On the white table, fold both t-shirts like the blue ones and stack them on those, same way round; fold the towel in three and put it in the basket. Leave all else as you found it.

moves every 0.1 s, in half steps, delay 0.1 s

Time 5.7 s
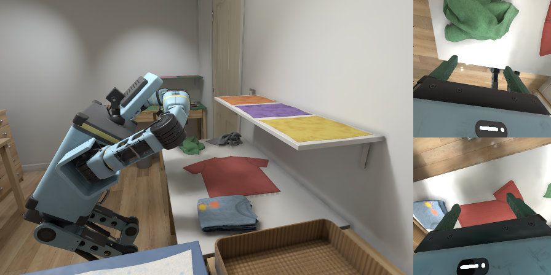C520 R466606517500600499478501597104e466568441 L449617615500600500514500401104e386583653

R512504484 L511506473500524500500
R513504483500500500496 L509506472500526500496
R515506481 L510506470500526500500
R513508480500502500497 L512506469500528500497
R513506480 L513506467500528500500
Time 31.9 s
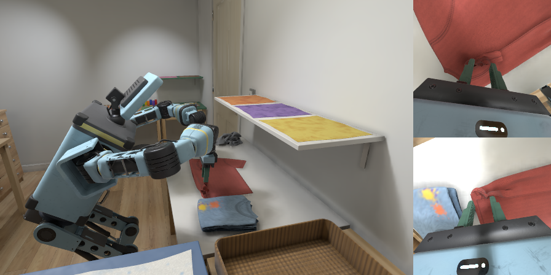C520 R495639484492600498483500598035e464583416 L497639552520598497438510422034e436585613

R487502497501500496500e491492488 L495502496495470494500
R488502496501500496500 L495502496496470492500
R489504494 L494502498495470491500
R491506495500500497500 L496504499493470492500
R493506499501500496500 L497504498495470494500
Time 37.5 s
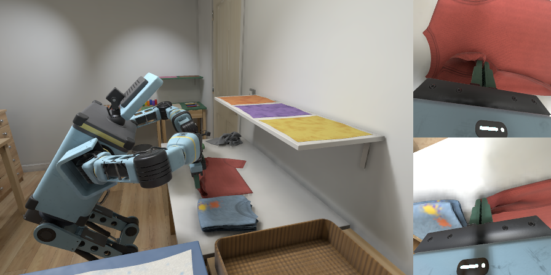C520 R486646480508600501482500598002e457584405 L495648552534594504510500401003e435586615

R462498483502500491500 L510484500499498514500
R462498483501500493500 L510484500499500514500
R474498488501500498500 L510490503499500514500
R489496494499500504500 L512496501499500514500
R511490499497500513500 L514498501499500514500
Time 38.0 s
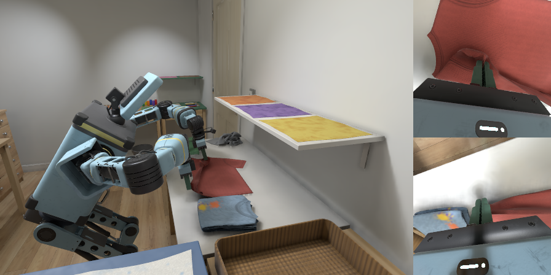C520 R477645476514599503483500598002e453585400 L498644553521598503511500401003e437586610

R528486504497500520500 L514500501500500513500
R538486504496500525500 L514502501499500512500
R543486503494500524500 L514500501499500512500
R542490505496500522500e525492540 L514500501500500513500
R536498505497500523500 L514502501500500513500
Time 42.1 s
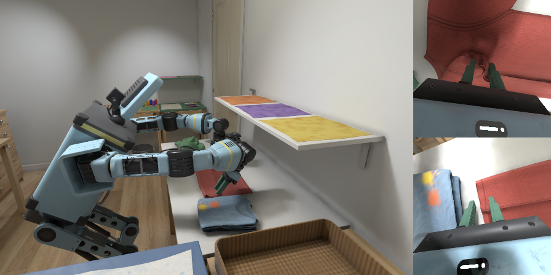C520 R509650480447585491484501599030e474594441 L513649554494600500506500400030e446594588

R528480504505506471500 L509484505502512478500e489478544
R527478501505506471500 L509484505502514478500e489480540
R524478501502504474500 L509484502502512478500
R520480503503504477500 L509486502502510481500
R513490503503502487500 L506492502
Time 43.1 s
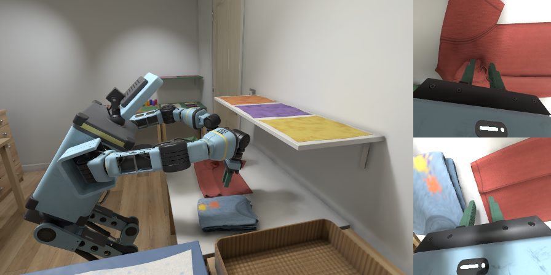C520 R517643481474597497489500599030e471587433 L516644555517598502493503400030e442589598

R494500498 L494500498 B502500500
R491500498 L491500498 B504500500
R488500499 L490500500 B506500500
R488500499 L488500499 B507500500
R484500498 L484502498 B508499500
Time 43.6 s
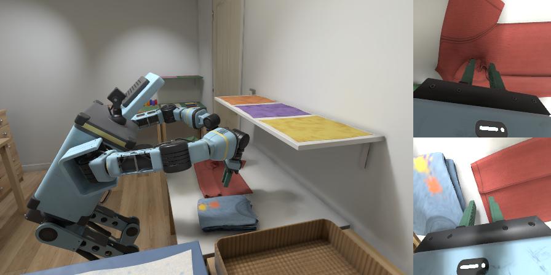C520 R517643481474597497489500599030e473586431 L516644555517598502493503400030e444588601

R480500497 L480500497 B509499500
R478500496 L478500496 B511499500
R475500496 L475500496 B512499500
R475500496 L472500496 B513499500
R474502495 L471500495 B514499500
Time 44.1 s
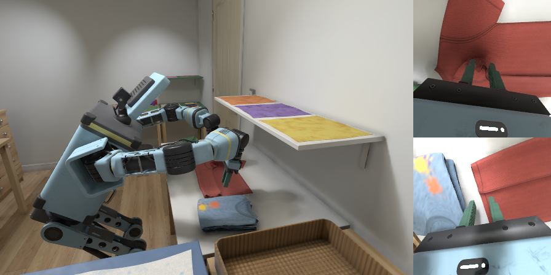C520 R517643480474597497489500599030e477586427 L516644555518598502493503400030e448587606

R471500495 L471500495e491488515 B515499500
R468500496 L471500495 B515499500
R468500496 L468500496 B516499500
R466500494 L466500494 B516499500
R468500496e487494477 L468500496 B516499500
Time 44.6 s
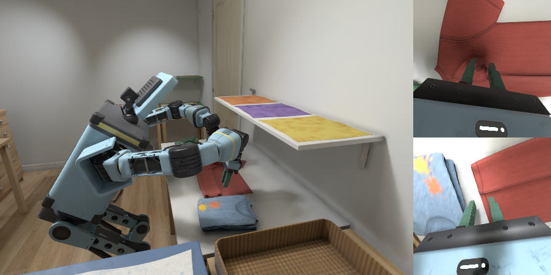C520 R517643480474597497489500599030e483585421 L516644555518598502493503400030e454585612

R468500496e488490480 L466500494 B516499500
R468500496 L468500496 B516499501
R468500496 L468500496 B516499501
R469500494 L468502496 B515499500
R471500495 L471500495 B514499500
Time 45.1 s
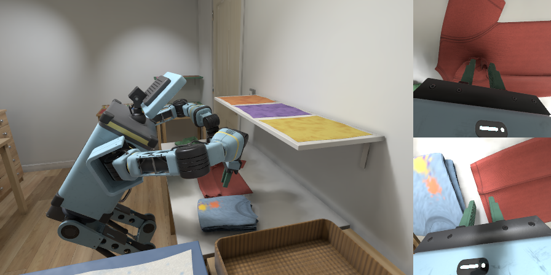C520 R517643481474597497489500599030e488584417 L515644555518598502493503400030e461584617

R471500495 L471500495 B514499500
R472500496 L472500496 B513499500
R477500497 L477500497e492488507 B512499500
R478498496 L480498497e495490504 B511499500
R480498497 L481498495e498498503 B510500500
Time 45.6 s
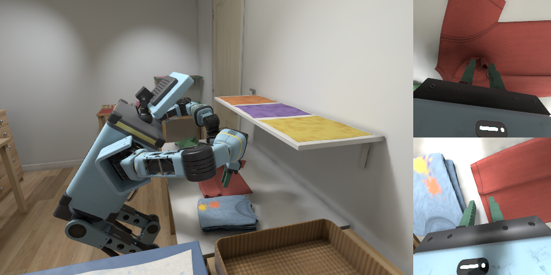C520 R516643480474597497489500599030e493585414 L515643555518598502494503400030e466582621

R484500498 L482502497e498498503 B508500500
R487502497 L486502499 B507500500
R487500497 L488500499 B506499500
R491500498 L491500498 B504499500
hold
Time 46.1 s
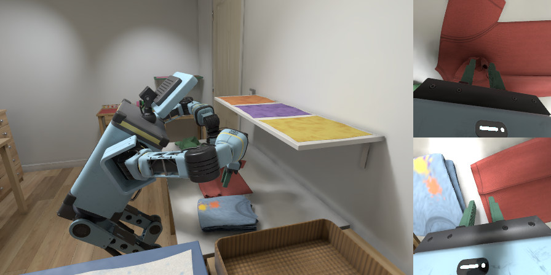C520 R517643480474597497489500599030e495585413 L515644555517598502494503400030e469582622

hold
hold
hold
hold
R508502503500510497500 L500498500500498497500
R512502507498518496500 L499494502
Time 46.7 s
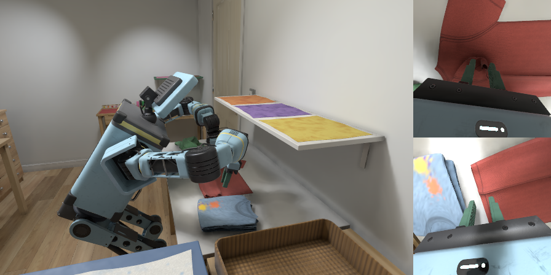C520 R517643481474597497490500600030e495585413 L515644555518598502494503400030e469581622

R514502508496522495500 L499492504499496494500
R517504508498524493500 L500494503499496494500
R519502508498526493500 L499494502499496494500
R519502508498528493500 L496494502499494494500
R520504510496528492500 L495496504499494494500
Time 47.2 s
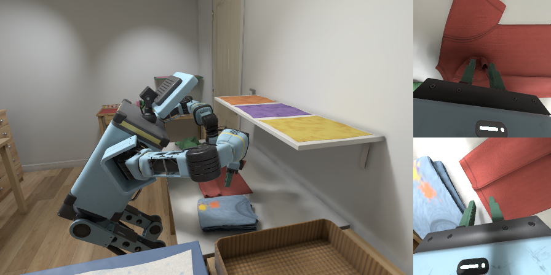C520 R521644483480598500513503599030e496584414 L515642556522597502498503400030e467580624

R521504509496528492500 L493496502499496494497
R522504507499530492500e501492506 L492496501499496492497
R524502508499532492500e499488504 L492496501499494492500
R524502508496532492500 L490498503499494494500
R525502507496532492500 L490498503499494494500
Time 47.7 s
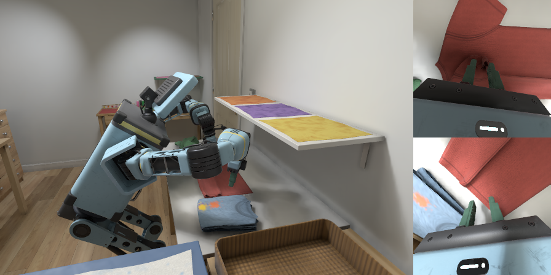C520 R527645485488599502541503591030e497582417 L513641556529596502503502400027e466579626

R524504506497532490500 L490500500499494492500
R525504504497532490500 L488498499499496492500
R525504504496532492500 L487498500499496494500
R525504504496532492500 L487500500499494494500
R525504504498532493500 L486500499499494492500
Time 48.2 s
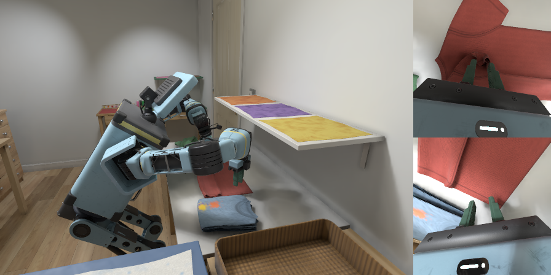C520 R534646487496600501567502574030e498581419 L510640557535594503508501400027e464578627

R526502502499532494500e505492514 L484500498500496490500
R526502502500532497500e506494515 L481504498500498487500
R526502502498530499500e508498516 L478508498501500486500
R523502503500530500500e508498516 L481510498501500486500
R519502502500530500500 L488514499503500487500e502498497
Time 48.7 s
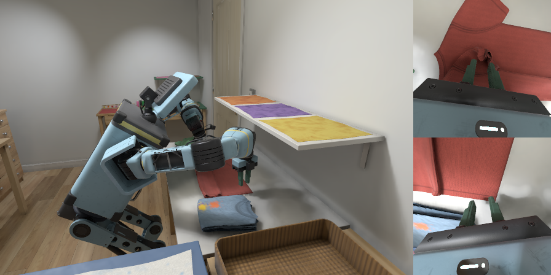C520 R541647487500600500586500550030e500580423 L505642556545589505511500401027e463577628

R516502499500528500500 L496518499e505500494
R512504501500524500500 L503522500500500497500e505508496
R510502503500520500500 L512526501
R509502502500520500500 L516530502
R506502499500520500500 L522532502
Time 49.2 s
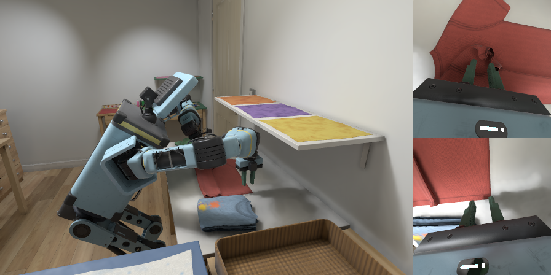C520 R545647488500600500596500528030e501580425 L505647556550586505511500401027e465580627

R503502500500516500500 L523532503
R503500500500510500500 L514518501
hold
hold
hold
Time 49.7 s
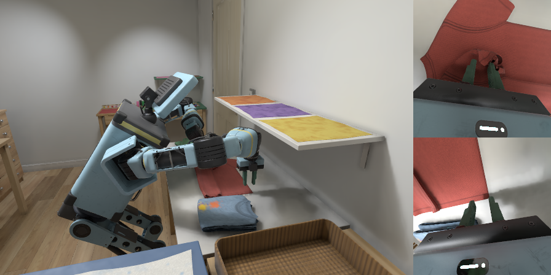C520 R546647488500600500598500518030e501580426 L509653557550587505511500401027e467583627

hold
L504500501
L509502502500500500497
L510502503
L509500502
L507500501
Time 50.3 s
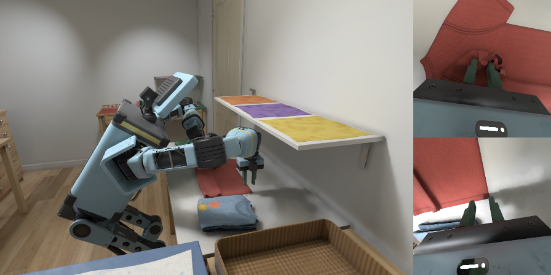C520 R546647488500600500598500518030e501580426 L511653557550587505511500401024e467583627

L507502501
hold
L504500501
L503500500500500500491
L500500500
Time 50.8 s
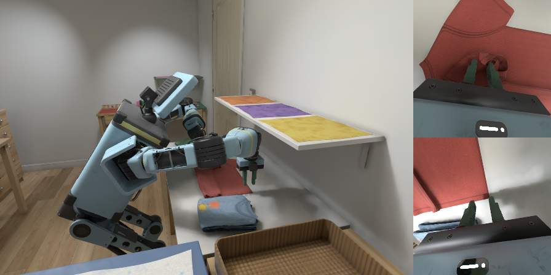C520 R546647488500600500598500518030e501580426 L512653557550587505511500401023e467584627

hold
hold
L502500501500500500494
hold
hold
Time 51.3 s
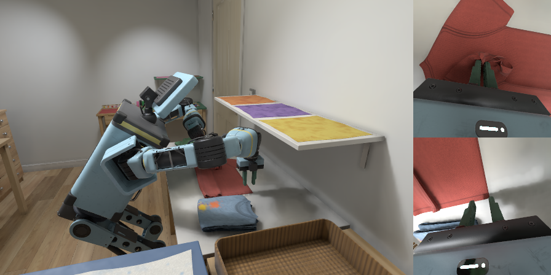C520 R546647488500600500598500518030e501580426 L512653557550587505511500401007e467584627

hold
L500500500500500500495
hold
hold
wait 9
L499488502501500506500
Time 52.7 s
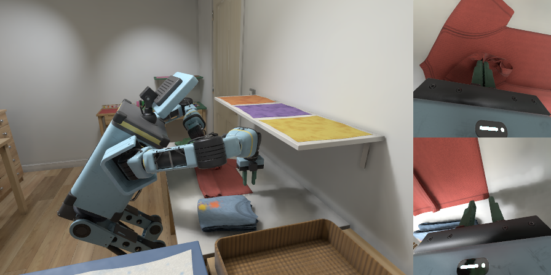C520 R546647488500600500598500518030e501580426 L512653557550587505511500401002e467584627

L494478501500500510500e493482502
L492470501499500512500e490476503
L492468501499500514500
L494472501499500514500
L494476501499500512500
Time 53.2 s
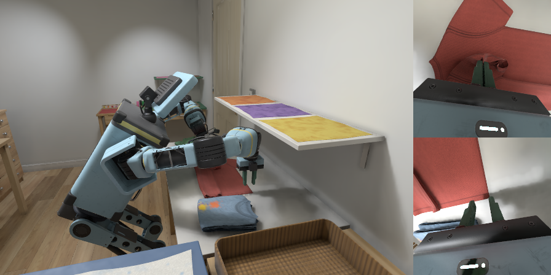C520 R546647488500600500598500518030e501580426 L510645557539592504510500401002e465579627

L496486502
L500494500
hold
hold
hold
L490490500501500506500
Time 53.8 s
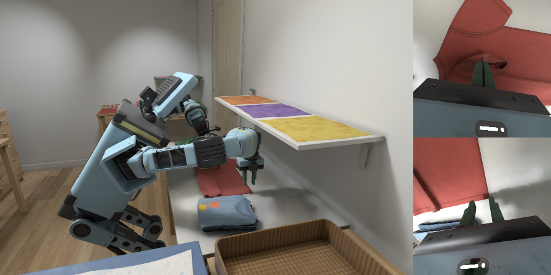C520 R546647488500600500598500518030e501580426 L510643558537593504510500401002e464578627

L480478500500500510500
L474472500499500512500
L473470499497500513500
L470470497499500514500
L467472497501500516500e491480498
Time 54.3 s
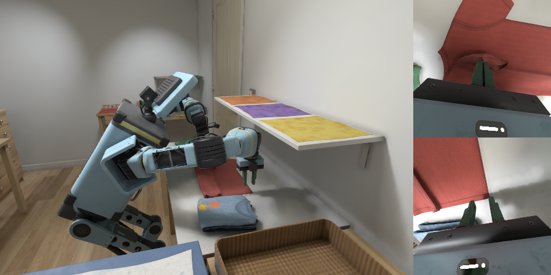C520 R546647488500600500598500518030e501580426 L504637557528596503510500401002e462575628

L466472499501500516500
L463472499499500517500
L458474498498500519500
L457474497498500519500
L454474497498500522500
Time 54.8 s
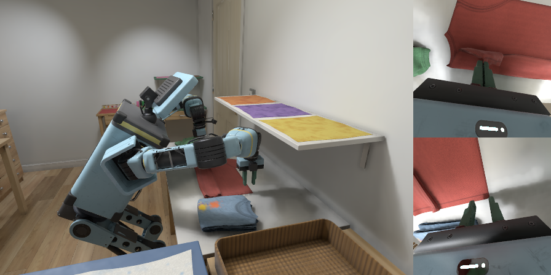C520 R546647488500600500598500518030e501580426 L493629557512599502510500400002e460571629

L454478497498500522500
L454482497498498522500
L452486496498498522500e495492504
L452490496497500520500
L454492497497500520500
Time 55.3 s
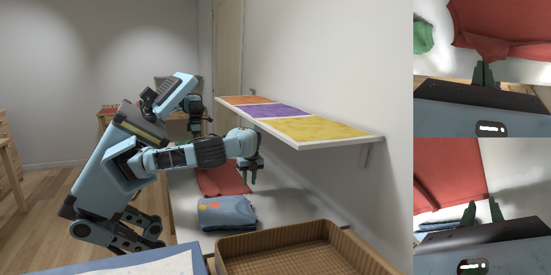C520 R546647488500600500598500518030e501580426 L480624555492600499510500401002e459570629

L455494496498500522500
L458496495500500520500
L461496495499500517500
L462498496499500514500
L478500498498500509500
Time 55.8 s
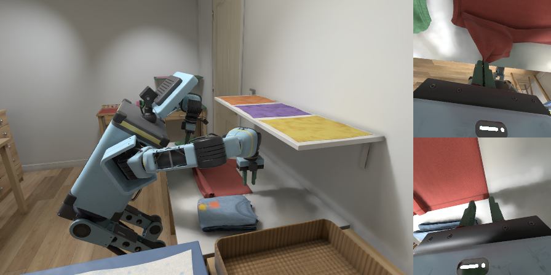C520 R546647488500600500598500518030e501580426 L469622554475597498510500401002e459572630

hold
L500500500
hold
hold
hold
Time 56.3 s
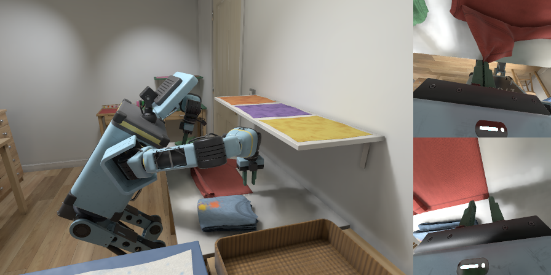C520 R546647488500600500598500518030e501580426 L467622554472596497510500401002e459572630

hold
hold
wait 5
L486504502499500507500
L470508502499500514500
L464512505499500517500
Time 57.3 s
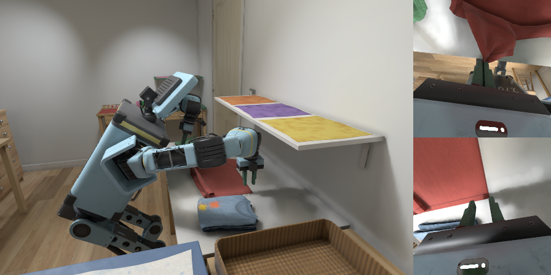C520 R546647488500600500598500518030e501580426 L464623554468595497510500401002e459573631

L461514505498500519500e498512509
L459516504498500522500
L460518502498500522500
L463522502497498520500
L466522501498498519500
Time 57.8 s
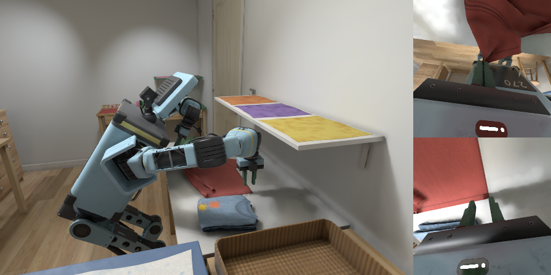C520 R546647488500600500598500518030e501580426 L453628555451587495511500401002e460579633

L469522501498500519500
L474520500499500514500
L487512500498500509500
hold
L500500500
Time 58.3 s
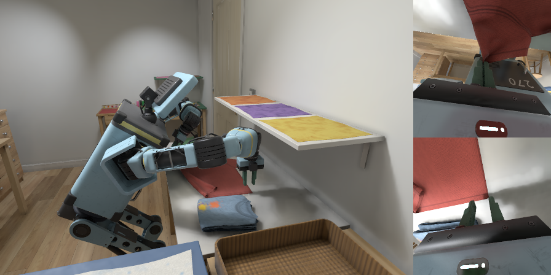C520 R546647488500600500598500518030e501580426 L448632555441581494511500401002e461584634

hold
L503498500501500498500
L514492501501500493500
L529484502503500487500
L536482503502500484500
L539484502502500481500e492474497
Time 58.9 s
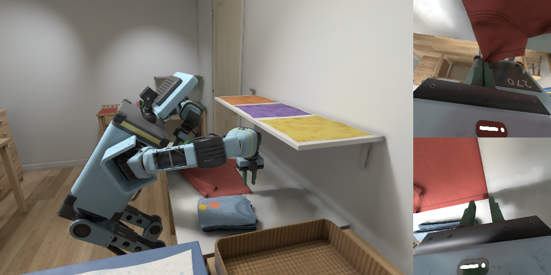C520 R546647488500600500598500518030e501580426 L452630556447584495511501401002e461581633

L542490505502500481500e492476497
L545494504502500481500
L549498505501500483500
L552504505502500484500
L552508505504500485500
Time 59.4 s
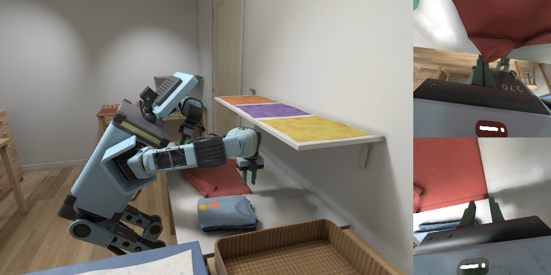C520 R546647488500600500598500518030e501580426 L464628557462592496511500401002e460577632

L552508505501500486500
L551508506501500488500
L551512506502500491500
L548518504e510504490
L545524504
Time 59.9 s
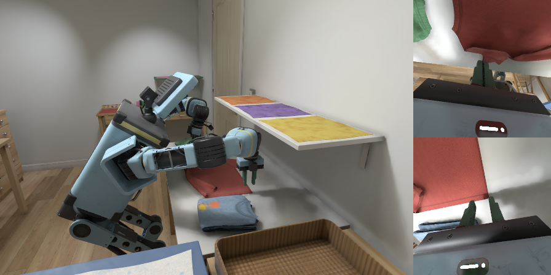C520 R546647488500600500598500518030e501580426 L479631559471596497511501401002e462579630

L542526505
L541528506
L539528505499500502500
L538526504498500506500
L535526504499500512500
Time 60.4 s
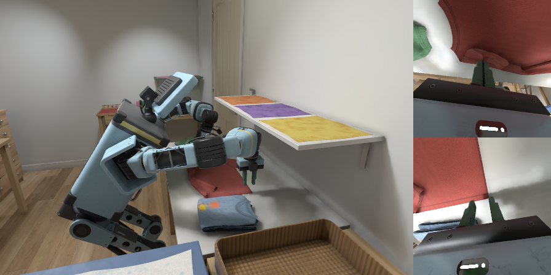C520 R546647488500600500598500518030e501580426 L490638560470595497511500401002e466584627

L533526503499500514500
L530524503499500514500
L528522504499500512500
L525522504499500512500
L522520502499500512500
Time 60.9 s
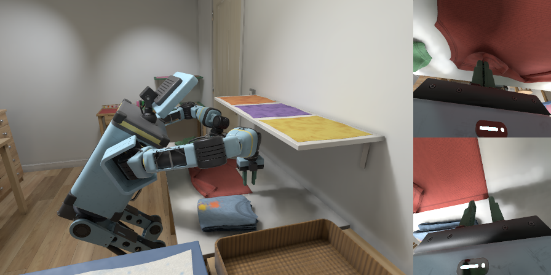C520 R546647488500600500598500518030e501580426 L498645561458591496510500401002e472591622

L514512501499500507500
hold
hold
hold
hold
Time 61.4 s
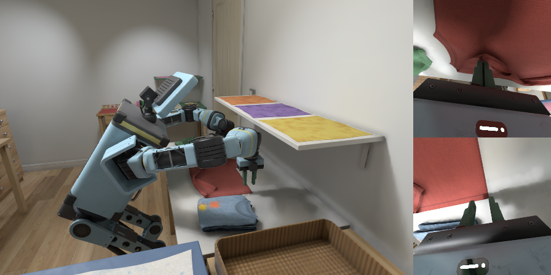C520 R546647488500600500598500518030e501580426 L501647561454589495510500401002e473593620

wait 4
R485498503500492500500
R471496505500484500500
R464494505500480500500
R461496505500478500500
R459498507500478500500
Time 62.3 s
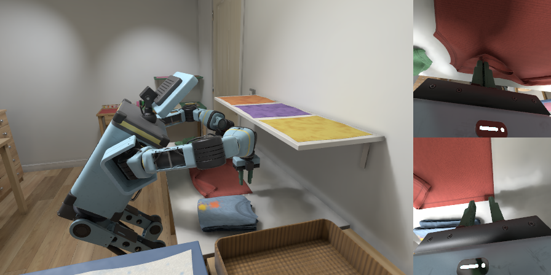C520 R539647489500600500595500530030e499580423 L501647561454589495510500401002e473593620

R458498508500476500503
R455496509500474500500e490488490
R453498509500474500500e492492491
R453500509500476500500e497510488 Le501492498
R451500508500474500500e498516486
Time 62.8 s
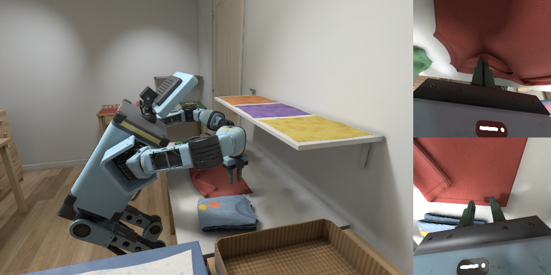C520 R527646491500600500586500552033e497579420 L501647561454589495510500401002e473592620

R447500510500474500500e499510492
R443502512500476500500e498502496
R443504512500478500500
R445504508499478502500
R458506508499478502500
